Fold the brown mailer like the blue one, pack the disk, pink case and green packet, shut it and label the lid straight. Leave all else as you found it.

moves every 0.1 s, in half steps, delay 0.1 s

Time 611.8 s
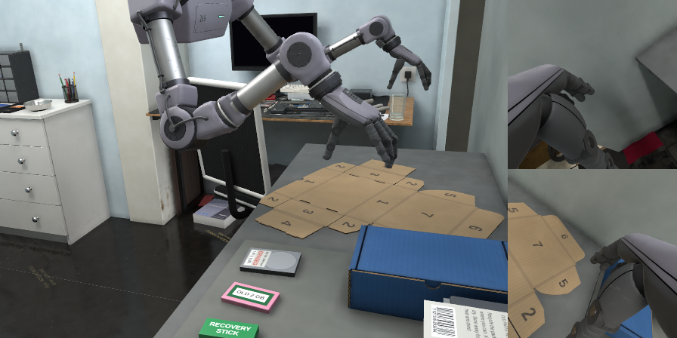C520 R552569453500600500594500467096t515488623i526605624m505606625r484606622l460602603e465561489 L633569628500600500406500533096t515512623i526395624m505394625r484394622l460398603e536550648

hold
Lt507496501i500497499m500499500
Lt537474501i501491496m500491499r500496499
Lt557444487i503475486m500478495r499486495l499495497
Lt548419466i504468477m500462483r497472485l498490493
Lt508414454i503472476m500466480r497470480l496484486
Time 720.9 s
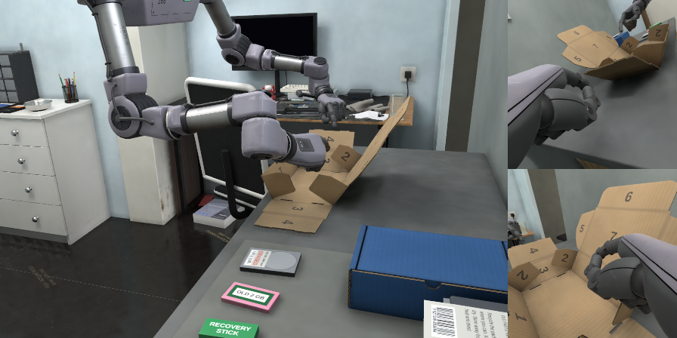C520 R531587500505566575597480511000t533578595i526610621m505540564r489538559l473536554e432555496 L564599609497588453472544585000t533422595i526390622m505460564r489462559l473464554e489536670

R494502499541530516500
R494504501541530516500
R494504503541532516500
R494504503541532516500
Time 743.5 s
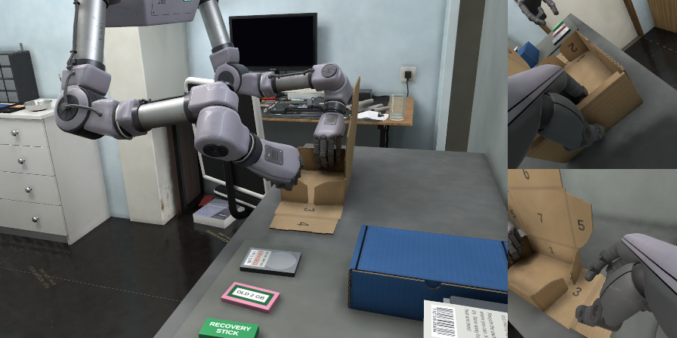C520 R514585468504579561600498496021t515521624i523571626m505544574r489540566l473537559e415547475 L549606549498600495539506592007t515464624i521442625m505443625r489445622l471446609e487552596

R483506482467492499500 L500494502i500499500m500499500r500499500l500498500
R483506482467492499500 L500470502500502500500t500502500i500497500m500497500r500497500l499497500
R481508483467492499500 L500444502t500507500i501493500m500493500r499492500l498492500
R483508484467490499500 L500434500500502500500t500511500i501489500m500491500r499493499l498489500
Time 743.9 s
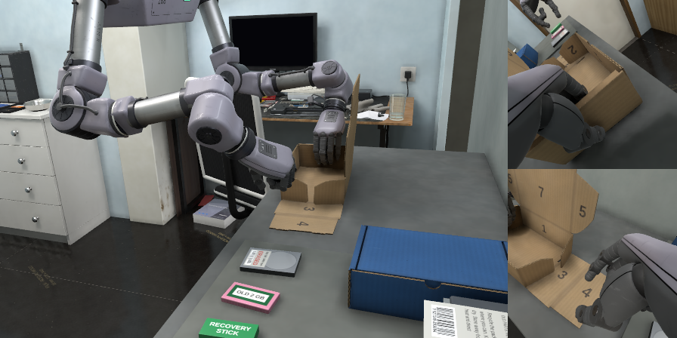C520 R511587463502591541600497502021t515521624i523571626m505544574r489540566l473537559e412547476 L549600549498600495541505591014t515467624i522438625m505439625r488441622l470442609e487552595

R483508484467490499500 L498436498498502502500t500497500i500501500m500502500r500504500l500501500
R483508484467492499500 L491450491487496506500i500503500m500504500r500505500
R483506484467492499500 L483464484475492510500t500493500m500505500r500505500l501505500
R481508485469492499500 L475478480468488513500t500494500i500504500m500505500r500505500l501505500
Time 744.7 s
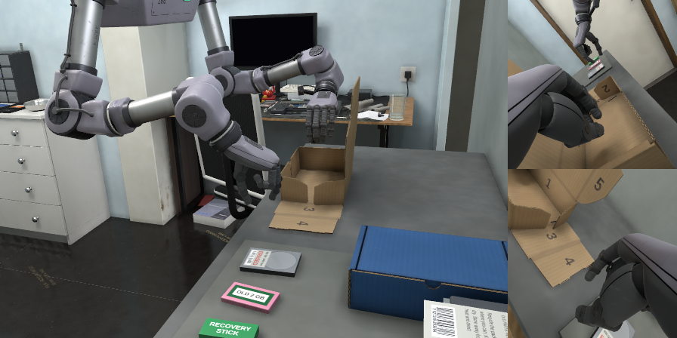C520 R503590454502600495599499516021t515521624i523571626m505544574r489540566l473537559e406550485 L541585541488590459526543587001t515460625i521441625m505446625r489449622l471447610e480555606

Li500504500
Li500505500
Li500505500
Lt500497498i500501499m500502499
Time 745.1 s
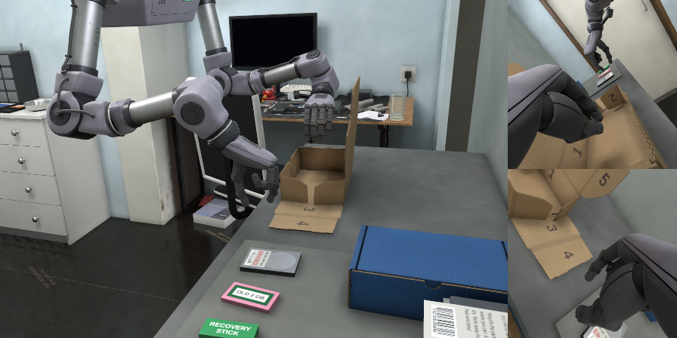C520 R503590454501600491599500516021t515521624i523571626m505544574r489540566l473537559e406551486 L540585540487588455523547585000t515458625i521446626m505449626r489449622l471448609e479556607

Lt501486495i500506497m500504498
Lt500494498i500501499m500502499
Rt504502500i500504500m500500501
Rt529516498i502523499m500499515r500499506l500500502
Rt548537485i505546491m500529546r500507532l500500515
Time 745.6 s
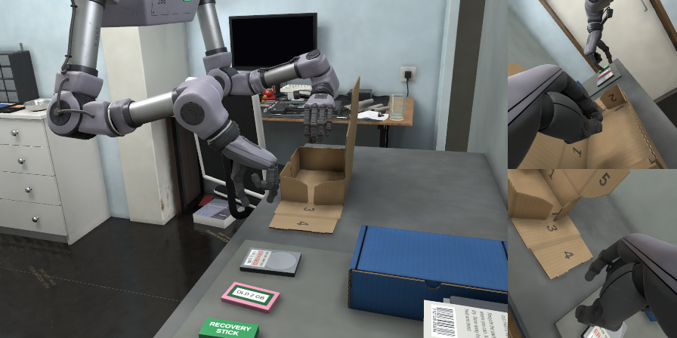C520 R503590454501600491599501516021t519523625i523575626m505543575r489540567l473537559e406551486 L540585540487588455523547585000t515456624i521446625m505449625r489449622l471448609e479556607

Rt545554468i506554481m500581543r497547552l496524541
Rt516560457i504541478m500601511r492592531l486568535
Rt490547465i502521484m500572484r492588499l483582505
Rt482527482i501509492
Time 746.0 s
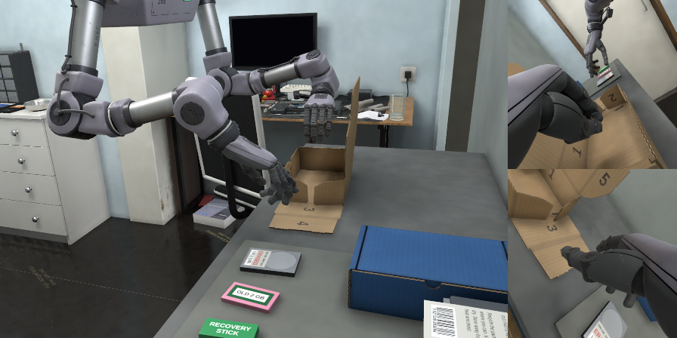C520 R503590454501600491599501516033t570587586i529635606m505634618r483611620l464585605e406551486 L540585540488588455523547585000t515456624i521446625m505449625r489449622l471448609e479556607

Rt489509496i500502499m500505495
Rt496497505i499494506m500477514r501494504l499502497
Rt494489512i498484513m500420512r505446517l505478514
Rt487482515i498482513m500399472r508406490l514434511
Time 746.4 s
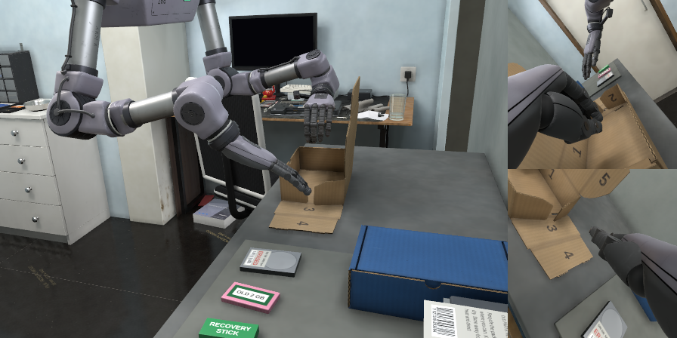C520 R503590454501600491599500516017t555600579i529635606m505630619r481631609l456619588e406551486 L540585540488588455523547585000t515456624i521446625m505449625r489449622l471448609e479556607

Rt480480515i498481511m500428444r506417450l516421475
Ri499487507m500475452r503459444l510446453
Rt490495501i499492504l503483464
Rt497498500i500496502m500500493r500500492l500500485
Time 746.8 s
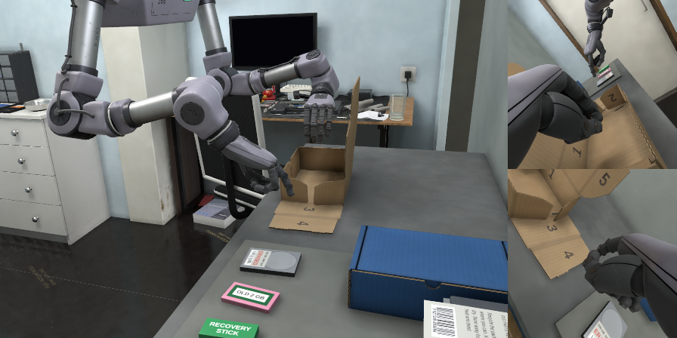C520 R503590454501600491599500516000t535579596i527613620m505539570r489536567l473535563e406551486 L540585540487588455523547585000t515456624i521446625m505449625r489449622l471448609e479556607

Rt498499499m500501495r500501494l500500495
R506506497500498500500m500501496l500501497 L499510484498496500500
R515516496500496500500r500501497 L497526456498490500500
R523522492500494498500 L497542446500488500500
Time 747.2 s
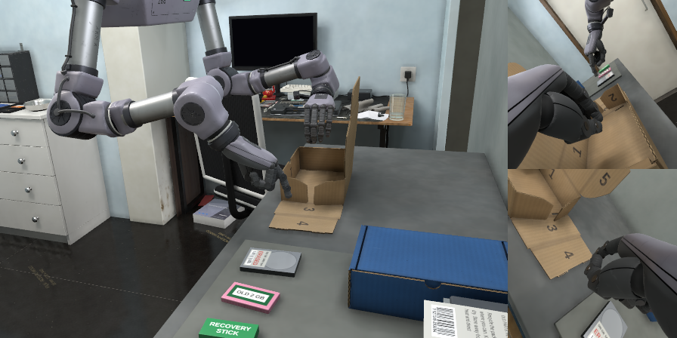C520 R504591454501600491599501517000t532579594i526610621m505540564r489537559l473536555e408551486 L540587537488588454522547585000t515456624i521446625m505449625r489449622l471448609e478556604

R525524490500494498500 L499556458
R523524492500494500500 L500562474
R519526495500494500500 L501564480
R515528496500496500500 L499552484
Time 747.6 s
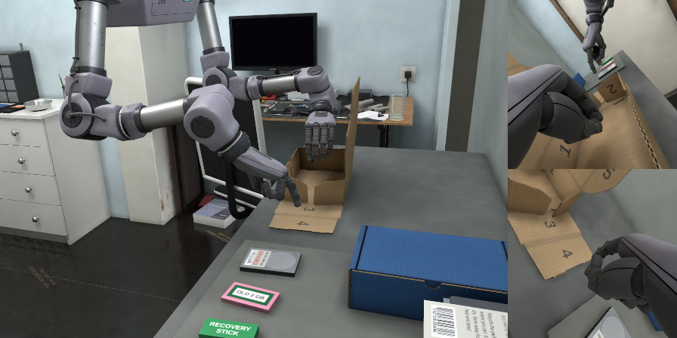C520 R509596452502600491598500522000t532578594i526610621m505540564r489537559l473536555e415552487 L540599529490588454518547586000t515456624i521446625m505449625r489449622l471448609e478554598

R508532497 L499540492
R504532499 L500530500
R500532500 L500526502
R500534500 L500526500
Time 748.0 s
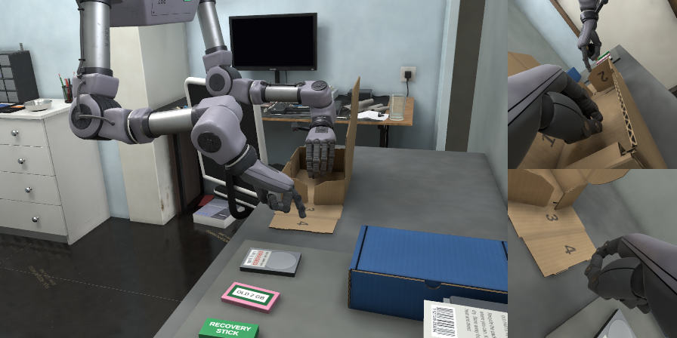C520 R510603451502600492597500523000t532578594i526610621m505540564r489537559l473536555e417553489 L540607527490588454518547586000t515456624i521446625m505449625r489449622l471448609e481554598

R500534500 L500528500
R500526500 L498526500t501492497i500505498m500504498
R498512498 L496522501t502484493i499513495m500507497
Lt503475487i498520492m500511495
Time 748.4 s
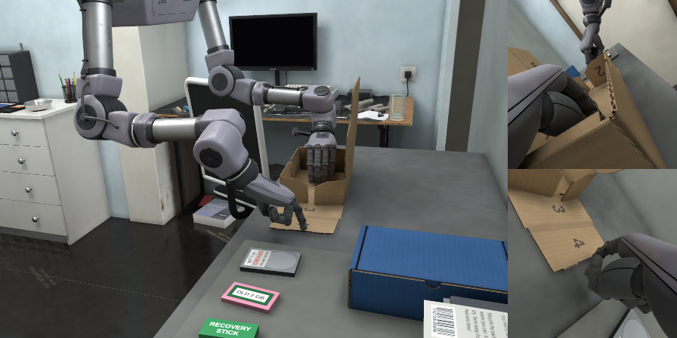C520 R511609452502600492597500523000t532578594i526610621m505540564r489537559l473536555e419553490 L540610527490588453518548586000t516451622i521443626m505448625r489449622l471448609e482554599

Lt503475486
hold
hold
R502510500
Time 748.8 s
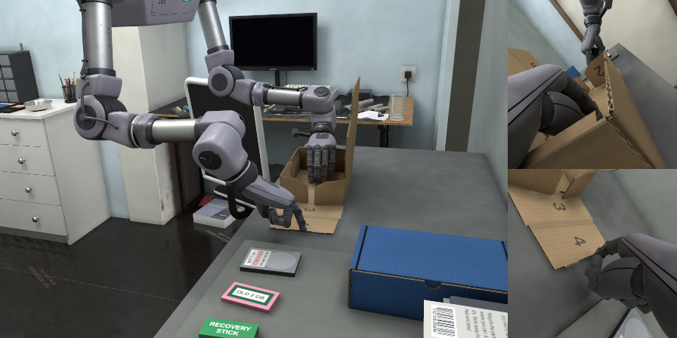C520 R510609451502600492597500523000t532578594i526610621m505540564r489537559l473536555e418553490 L540610527491588453518548586000t515449622i521444626m505449624r489449622l471448609e482554598

R502520502500498500500
R503516506
R502508510
R502508514
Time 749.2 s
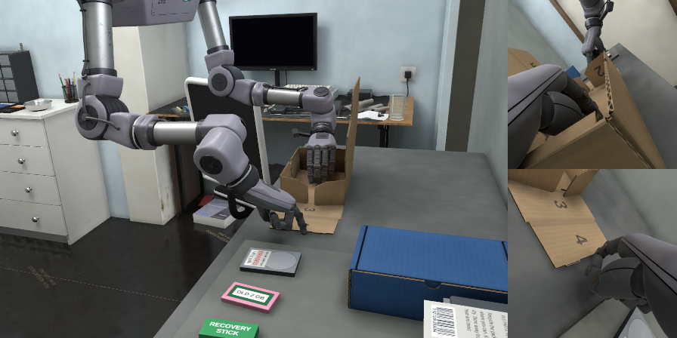C520 R511611451503600491597499523000t532578594i526609622m505540564r489537559l473536555e419554491 L540610527491588453518548586000t515449622i521444626m505449624r489449622l471448609e482554599

R501508518502502502500
R499514518514506500500
R497518519528510496500i500505498
R493518519536512494500
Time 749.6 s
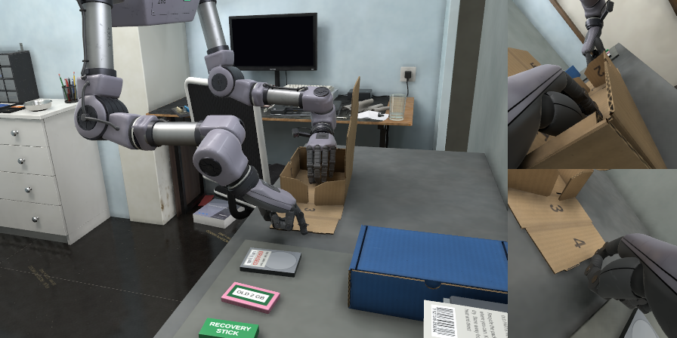C520 R512612452507600500598493517000t532578594i526605623m505540564r489537559l473536555e418553489 L540610527491588453518548586000t515449622i521444626m505450624r489449622l471448609e482554599

R493514521536512494500
R498510523535512492500i501507498
R498506525537514490500i501508497
R498502525537512490500i501509497
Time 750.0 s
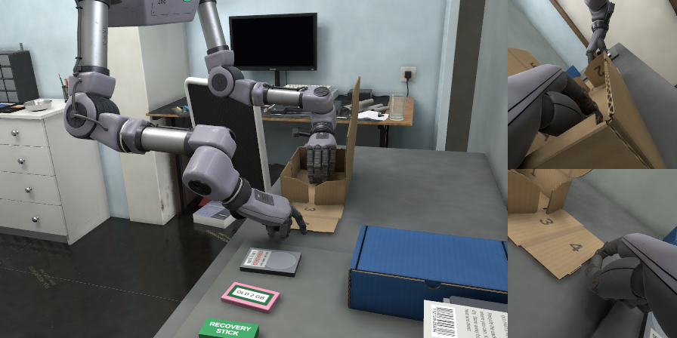C520 R511613455515596524599484501000t532578594i526606623m505540564r489537559l473536555e414551484 L540610527491588453518548586000t515449622i521444626m505450623r489449622l471448609e482554599

R500500524535510490500i501510496
R502500526537512490500
R501498522535512490500
R500492514525510492500
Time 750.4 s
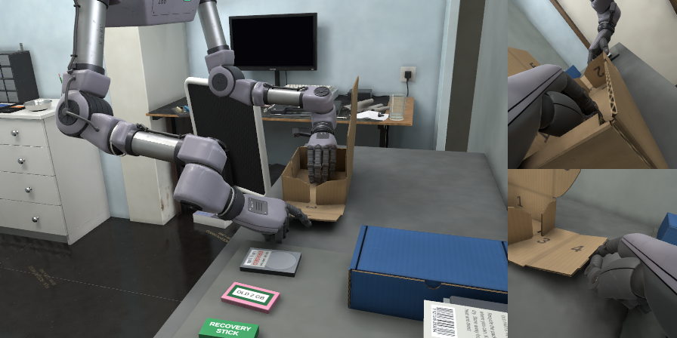C520 R512612460525585546597479486000t532578594i527615619m505540564r489537559l473536555e412550481 L541610527491588453518548586000t515449622i521444626m505449624r489449622l471448609e482554598

R502488514517506495500
R505478517515496496500
R507470519517488495500i500500501
R508462523512490498500i500499501
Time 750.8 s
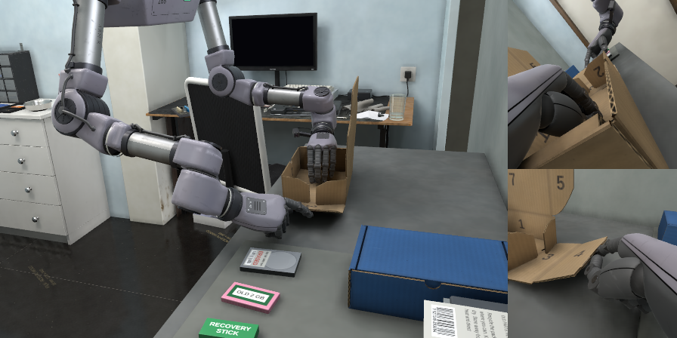C520 R513608464528578556596477484000t532578594i527616619m505540564r489537559l473536555e412549479 L541610527491588453518548586000t515449622i521444626m505449624r489449622l471448609e482554598

R507454529i500496501
R506454536i500496501
R508460535
R506476523i500498501
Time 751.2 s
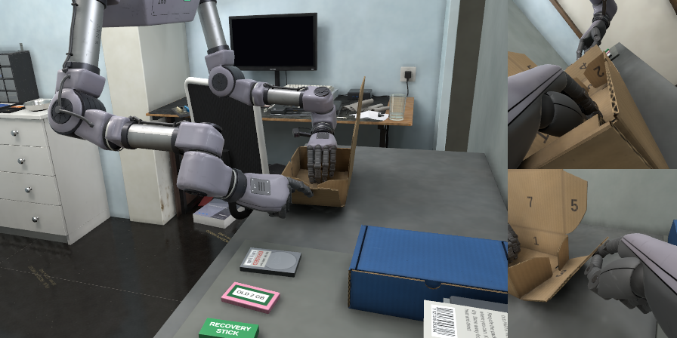C520 R515598470526577558596478485000t532578594i527611621m505540564r489537559l473536555e409549482 L541610527491588453518548586000t515449622i521444626m505449624r489449622l471448609e482554598

hold
hold
R498500500
R500496498500496500500
R501480482497484507500
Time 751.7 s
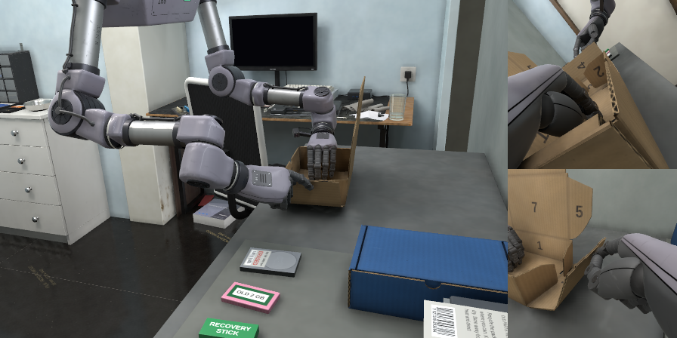C520 R515597471526577558596478485000t532578594i526610621m505540564r489537559l473536555e409550482 L541610527491588453518548586000t515449622i521444626m505449624r489449622l471448609e482554598

R507462468494472513500
R519462477490468516500
R530474499491466518500
R535488517491466518500
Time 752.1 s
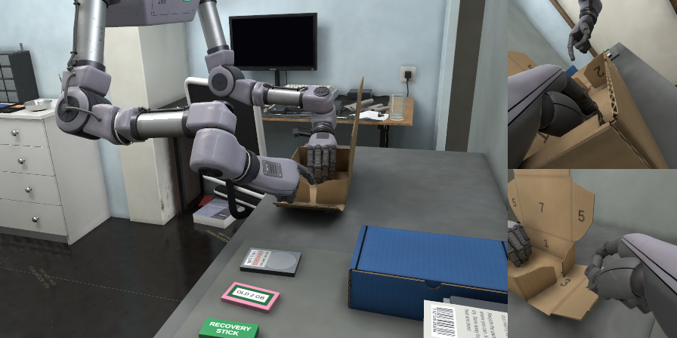C520 R518591467508581558599487505000t532578594i526610621m505540564r489537559l473536555e422548476 L541610527491588453518548586000t515449622i521444626m505449624r489449622l471448609e482554598

R540492520489466518500
R536508523490474516500
R536522525492478511500
R530536524493484507500
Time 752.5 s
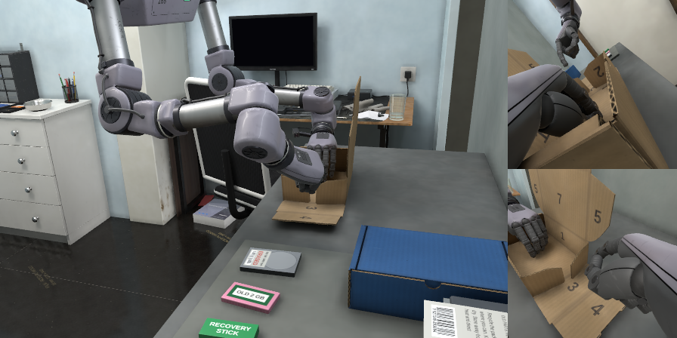C520 R525591471486585552596499527000t532578594i526610621m505540564r489537559l473536555e443548482 L541610527491588453518548586000t515449622i521444626m505449624r489449622l471448609e482554598

R526542524494488503500
R513538530493494497500
R502528540490498489500
R496518553490502485500
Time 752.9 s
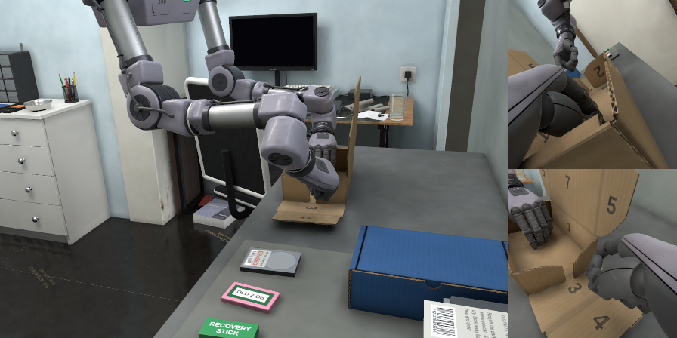C520 R530599477482587546594501534000t532578594i526610621m505540564r489537559l473536555e448549488 L541610527491588453518548586000t515449622i521444626m505449624r489449622l471448609e482554598

R502510562489504483500
R516506560492502485500
R529508552494498485500
R540508536494496485500
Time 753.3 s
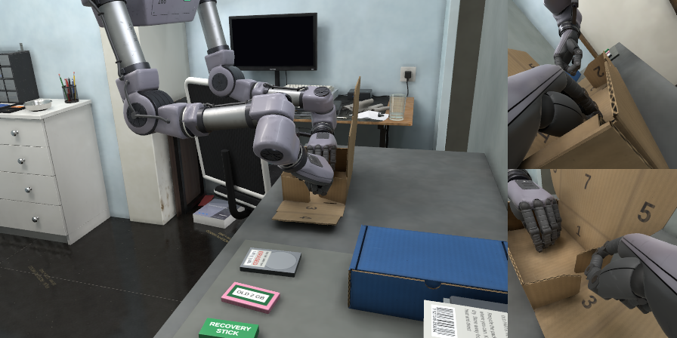C520 R533601489493591540594493533000t532578594i526610621m505540564r489537559l473536555e445553501 L541610527491588453518548586000t515449622i521444626m505449624r489449622l471448609e482554598

R541508526494496487500
R529504514494498491500
hold
hold
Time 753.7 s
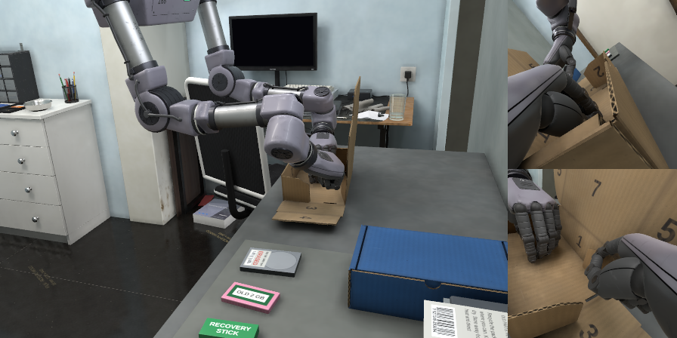C520 R540602493500593536592486536000t532578594i526609622m505540564r489537559l473536555e449553504 L541610527491588453518548586000t515449622i521444626m505449624r489449622l471448609e482554598

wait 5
Ri500502499
hold
hold
hold
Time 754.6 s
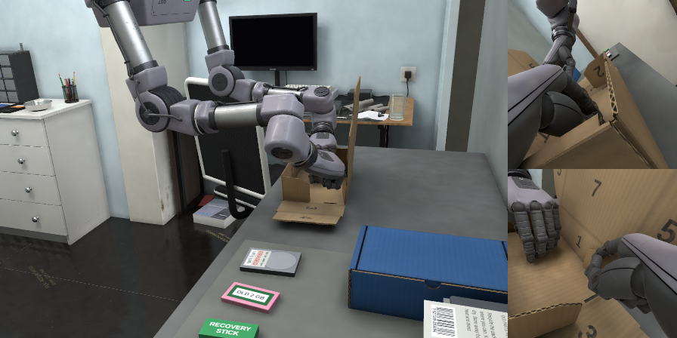C520 R540602493500593536592486536000t532578594i526610621m505540564r489537559l473536555e449553504 L541610527491588453518548586000t515449622i521444626m505449624r489449622l471448609e482554598

hold
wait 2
R492474501
R482450503
R473448494502502500500
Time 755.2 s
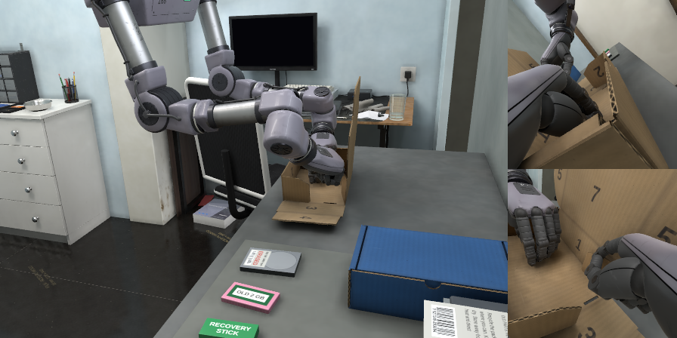C520 R539597493500593536592486535000t532578594i527611621m505540564r489537559l473536555e447553505 L541610527491588453518548586000t515449622i521444626m505449624r489449622l471448609e482554598

R464458479506506501500i500499500
R452476451511512502500
R438490429513518504500
R432498418513520504500 Lt504477487
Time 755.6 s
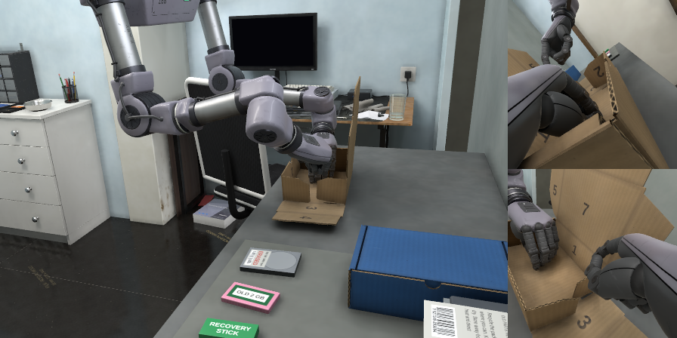C520 R529591484502591541595485527000t532578594i526610621m505540564r489537559l473536555e435554495 L541610527491588453518548586000t515449622i521444626m505449624r489449622l471448609e482554598

R434502415515522504500
R442514416514522502500
R448528417514524500500
R453540418512526496500
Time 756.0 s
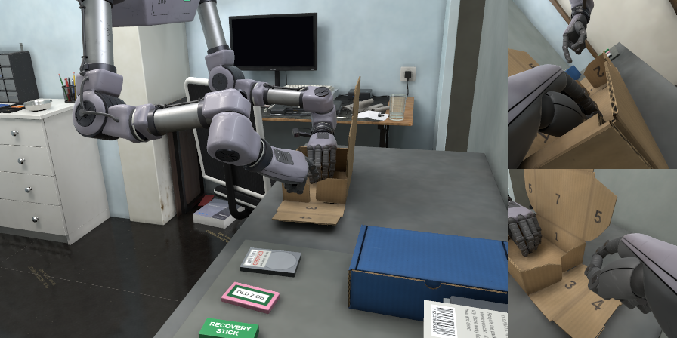C520 R517593466509586550598485509000t532578594i526610621m505540564r489537559l473536555e418549478 L541610527491588453518548586000t515449622i521444626m505449624r489449622l471448609e482554598

R460544425510524496500
R474532451506516497500
hold
R498502500
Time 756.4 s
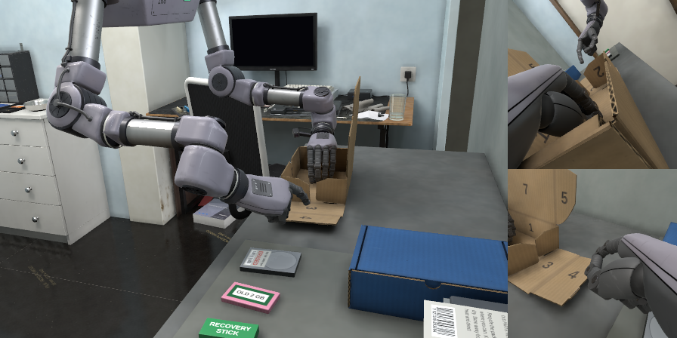C520 R512599456517584552598482496000t532578594i526610621m505540564r489537559l473536555e413545472 L541610527491588453518548586000t515449622i521444626m505449624r489449622l471448609e482554598

hold
R498504500498500500500
R498524500488502500500
R496546499478504500500
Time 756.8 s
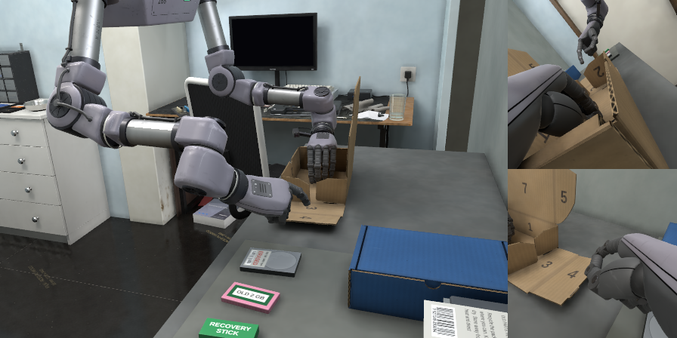C520 R512601455517585549598482497000t532578594i526610621m505540564r489537559l473536555e413546473 L541610527491588453518548586000t515449622i521444626m505450624r489449622l471448609e482554598

R496554501478506500500
R498552502480504499500
R499544506484500501500
R502536510490498502500
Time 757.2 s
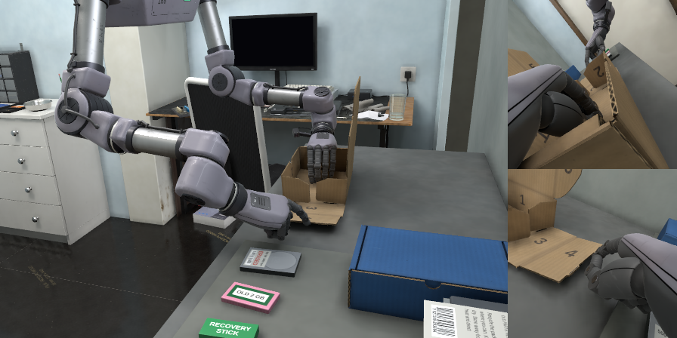C520 R512612456518592536598481497000t532578594i526610621m505540564r489537559l473536555e415549480 L541610527491588453518548586000t515449622i521444626m505449624r489449622l471448609e482554598

R504522514
R505506519500500500500
R501496522506504499500
R502492524515506496500i500499501
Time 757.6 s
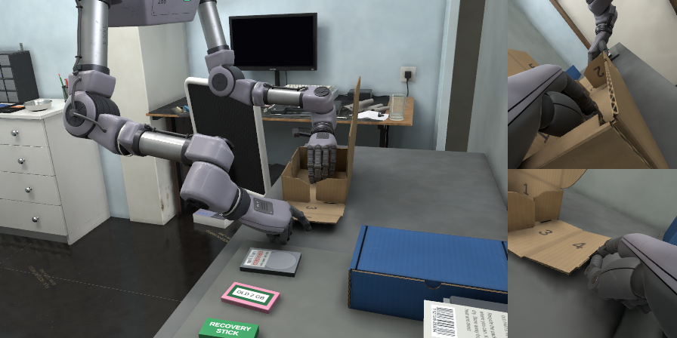C520 R513614458519592535598481496000t532578594i526610621m505540564r489537559l473536555e415551483 L541610527491588453518548586000t515449622i521444626m505450624r489449622l471448609e482554598

R502492528523506494500
R501486522529508493500i500500501
R501480518531504493500i500501500
R501476516529500493500
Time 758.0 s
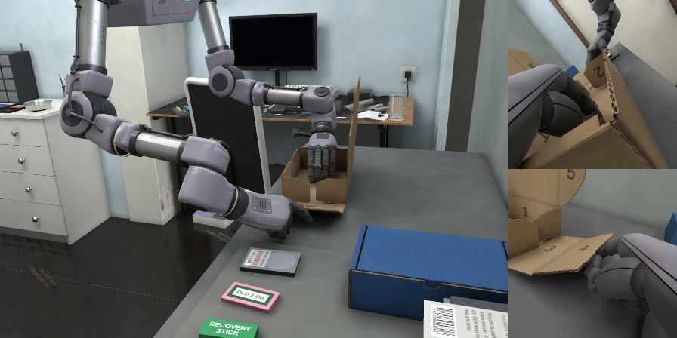C520 R514611464525582552597478488000t532578594i526610622m505540564r489537559l473536555e414550482 L541610527491588453518548586000t515449622i521444626m505450624r489449622l471448609e482554598

R505462519519498495500
R504452524i500502499
R507448529
R507454531
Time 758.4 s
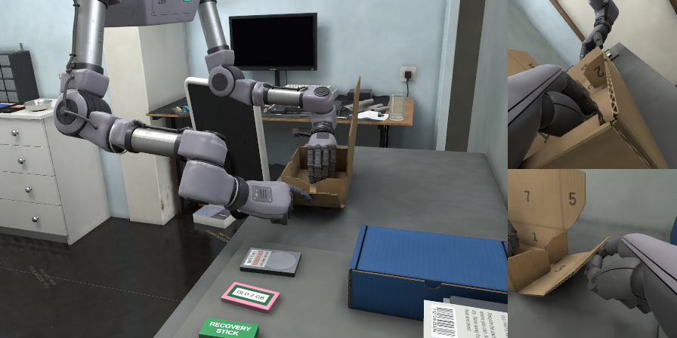C520 R516601469526577558596477486000t532578594i526610621m505540564r489537559l473536555e411550481 L541610527491588453518548586000t515449622i521444626m505450624r489449622l471448609e482554598

R506472523i500501499
hold
hold
hold
Rt500498503i500500501m500500501
